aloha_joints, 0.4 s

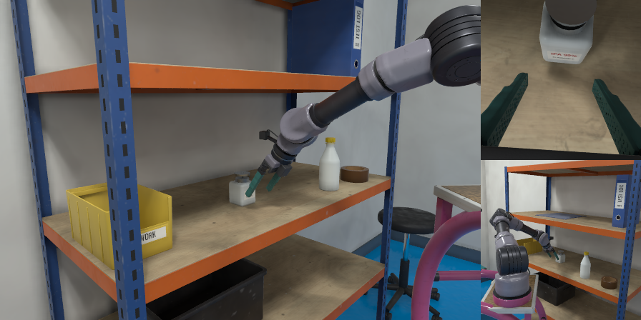R joints -114 70 -59 87 -101 -30 -1, 438 648 62, 43 41 -81, 69 -72 0, 80. Camera -557 696 339, 98 1 -18, 1 -100 -1
[-1.982, 1.215, -1.024, 1.510, -1.768, -0.529, -0.026, 1.00]

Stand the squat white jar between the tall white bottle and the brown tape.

[-1.911, 1.275, -1.030, 1.390, -1.789, -0.572, 0.048, 1.00]
